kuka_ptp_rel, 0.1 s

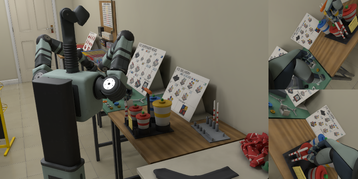R joints 137 -2 51 122 64 -1 53, 438 -79 190, -1 2 -100, 86 -50 -2, 2, tips 13 33 104, 20 47 105, 5 48 104, -8 35 51. L joints 138 31 28 105 12 -16 -62, 534 142 228, 2 1 -100, -64 77 -1, 54, tips 13 -6 104, 18 -72 106, 3 -73 105, -10 -73 102. Torso joints 752. Base. Camera -1095 -905 813, 85 42 -31, 43 -90 -5

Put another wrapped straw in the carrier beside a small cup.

R: PTP_REL {A1 -0.42, A2 -0.21, A3 -0.30, A4 -0.14, A5 -0.13, A6 0.42, A7 0.12}
R: GRIP(0.0)
L: PTP_REL {A1 0.03, A2 0.01, A3 0.00, A4 0.05, A5 0.01, A6 0.03, A7 0.01}
